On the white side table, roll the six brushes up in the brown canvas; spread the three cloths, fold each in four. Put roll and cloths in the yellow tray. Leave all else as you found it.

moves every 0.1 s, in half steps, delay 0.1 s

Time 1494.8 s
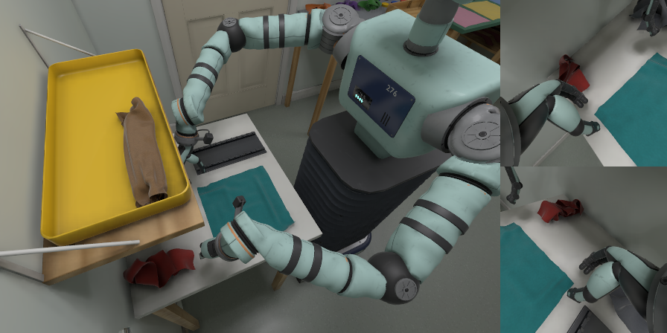C554 R464657355538592493420529447040t513513604i518565605m504565605e491591439 L488657302520593531593472524040t512487605i517435605m504434605e572624276

R547500519504506520500 L542502523484492510500
R554502522503506521500 L549502527485492513500
R557504524503508521500 L553502529485494513500
R560504523502508519500 L554504527486494511500
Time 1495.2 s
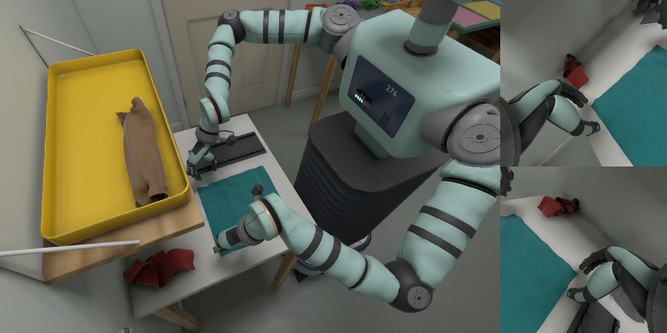C554 R473657359522597494414516452040t513513604i518565605m504565605e491588444 L496657306510597520593484533040t512487605i517435605m504434605e580628274

R556504521503506517500 L551506528487494509500
R552506521504506515500 L547504526487494507500
R548504520503504513500 L544504524488494505500
R539502515502504510500 L535504520491496504500
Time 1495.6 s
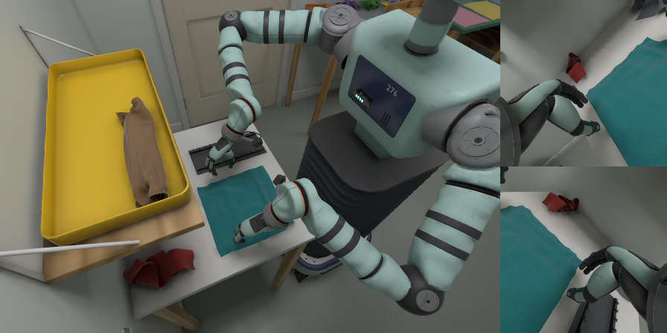C554 R485659364508600494410505457040t513513604i518565605m504565605e492590446 L507659311501600510592495538040t512487605i517435605m504434605e587633273

R530502512501502507500 L526504515494498504500
R516502508 L516502508
R505498503
L502498501500500500500
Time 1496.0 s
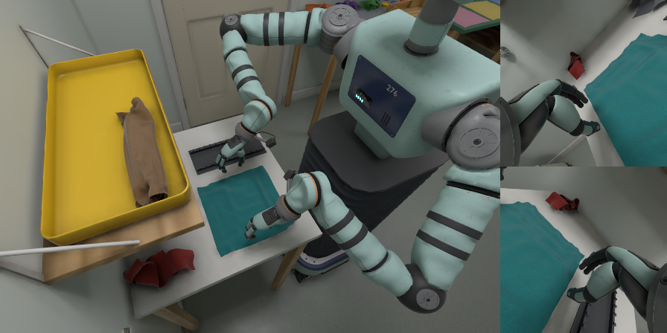C554 R491660366502600495409500459040t513513604i518565605m504565605e492592447 L513660314498600505591500541040t512487605i517435605m504434605e590635274

hold
R502498501 L502496501
Rt500501500 L501498503t500498500
R502506496502502501500t500505500i500497500m500498500 L498504504i500501500m500501500
R502514492t500501500i500499500m500499500 L497512505
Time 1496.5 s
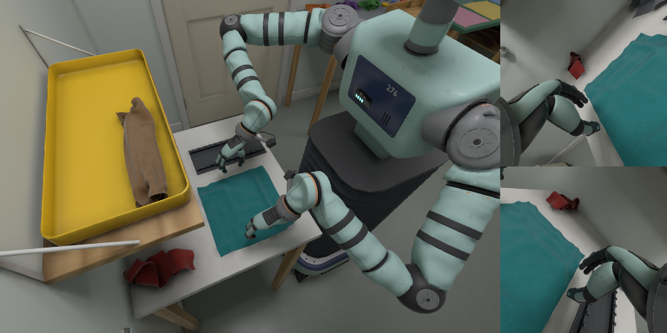C554 R491660366502600495409500459040t513513604i518565605m504565605e492592447 L513660314498600505591500541040t512487605i517435605m504434605e590635274

R501520489502502501500t500505500i500497500m500498500e499516479 L495520506498502499500
R502524487502502501500t500499500i500501500m499500500e498516477 L494524508m500501500
R501524489i500501500m499500500e501518480 L495524506498502499500
R501522494500502500500i500501500m500501500e503518486 L497522505
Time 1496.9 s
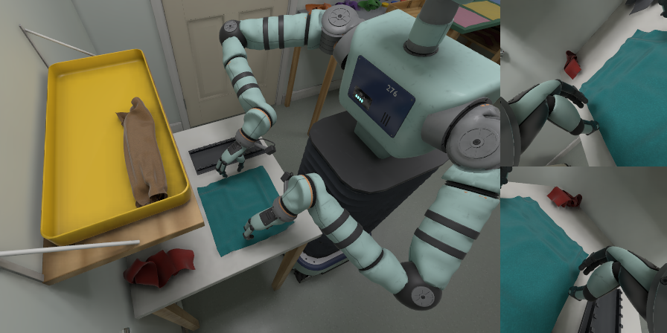C554 R491665364502600497408500460034t513517604i518563605m503564605e492595442 L511665316498600504592500540037t513485605i517436605m504435605e590637276

R504518497 L500518504
R504516500 L501514503
R502512501499500502500 L502512501
R500512500 L502512501
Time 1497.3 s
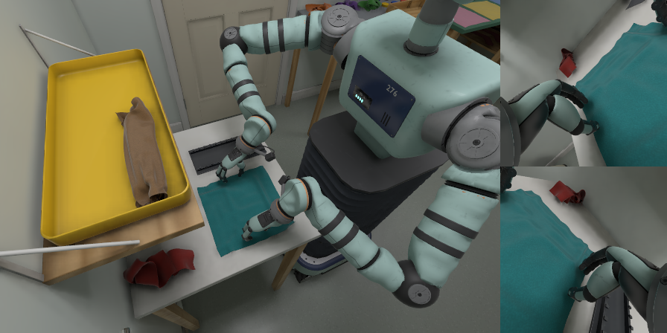C554 R491670363502600497408500461037t513515604i518564605m503565605e492599441 L511670316499600503592500539037t513485605i517436605m504436605e590638277

R502512501 L500510500
R502508501 L502508501
R502504501 L502506501
R502502501 L502504501
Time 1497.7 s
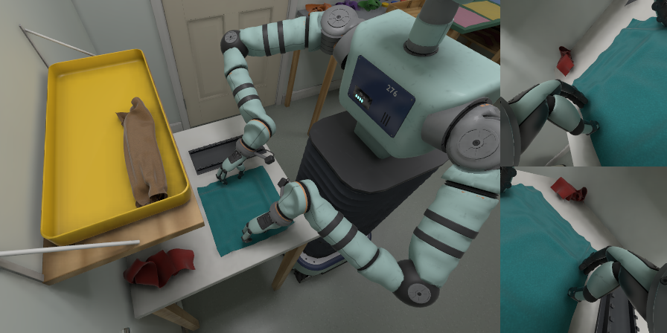C554 R491673363501600496408500461037t513515604i518564605m503565605e493601440 L511673316499600504592500539037t513485605i517436605m504436605e591639277

hold
hold
R502498501
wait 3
R502498501
R502500501 L502498501
R502502501 L502500501
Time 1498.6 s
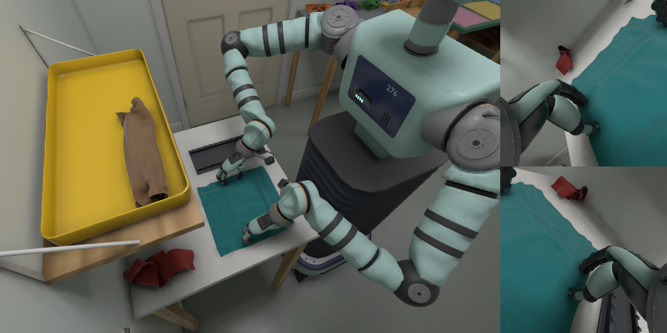C554 R491674363501600496408500461037t513515604i518564605m503565605e493602440 L511674316499600503592500539037t513485605i517436605m504436605e591639278

R502502501
R502504501 L502500501
Rm500499500
Rt500505500i500495500m500496500 L500502500t500495500i500504500m500505500
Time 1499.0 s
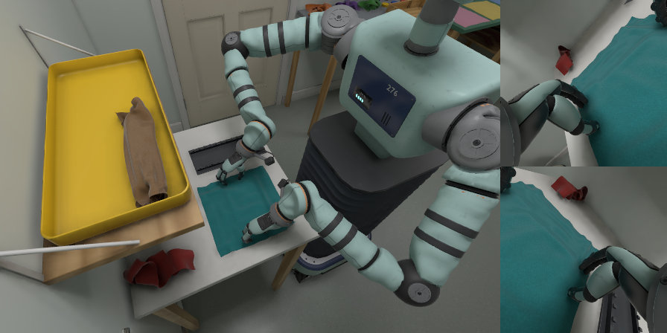C554 R491674363501600496408499461037t513514604i518564605m503564605e493602440 L511674316499600503592500539037t513485605i517436605m504436605e591639278

hold
Ri500495500m500496500 Li500504500
Rt500504500i500495500m500496501 L502500501t500495500i500504500m500504500
Rt500504500i500495500m500496501 Li500504501m500504501
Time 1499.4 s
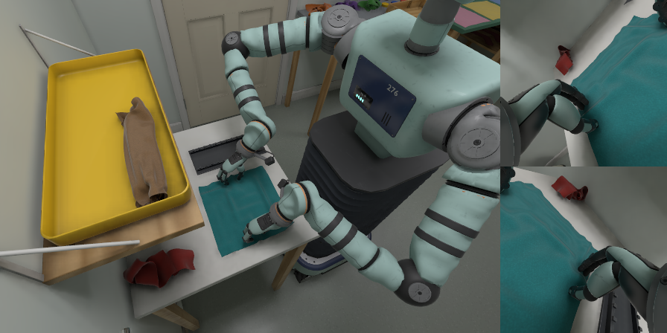C554 R491674363501600496408500461030t512517604i518559605m504560605e493602440 L511674316499600503592500539029t513482605i517440605m504441605e591639278

R502502501t500504500i500495500m500496501 Lt500495500m500504501
R502502501t500504500i500495500m500496500 Lt500495500i500505500m500504500
Rt500504500i500495500m500496500 Lt500495500i500507500m500505500
Rt500505500i500494500m500496500 Lt500495500i500507500m500505500
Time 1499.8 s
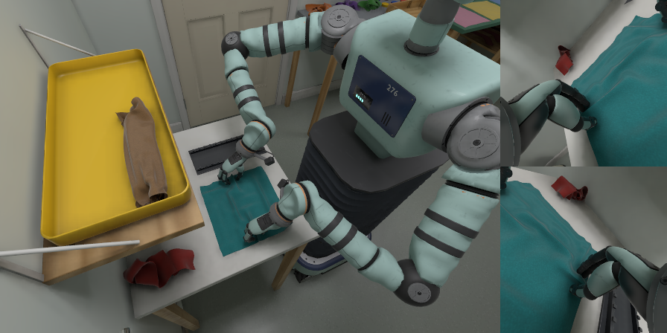C554 R491674363501600496408500461021t512520604i518554605m504555605e493602440 L511674316499600503592500539019t513477605i517445606m504446605e591639278

Rt500505500i500494500m500496501 Lt500495500i500506500
Rt500505500i500494500m500496501 Lt500495499i500507499m500504500
Rt500505500i500494500m500496501 Lt500495499i500507499m500504500
Rt500505500i500494500m500495500 Lt500495500i500506500m500504501
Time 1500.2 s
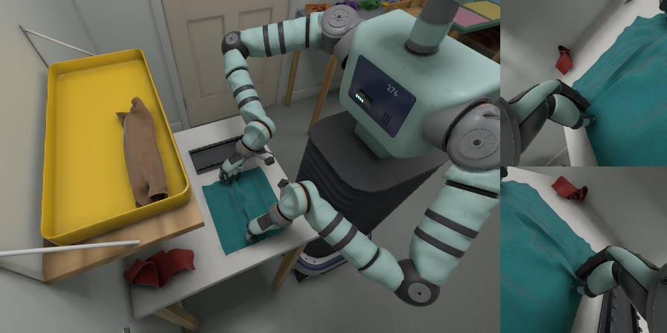C554 R491674363501600496408500461010t513525605i518547606m504549605e493602440 L511674316499600503592500539007t513472604i517453605m504451605e591639278

Rt500505500i500493499m500495500 Li500505500m500504500
Rt500505500i500493498m500495500 Lt500496500i500506499m500504500
Rt500506500m500495500 Lt500493500i500506498m500505500
Rm500495500 Lt500495499m500505500
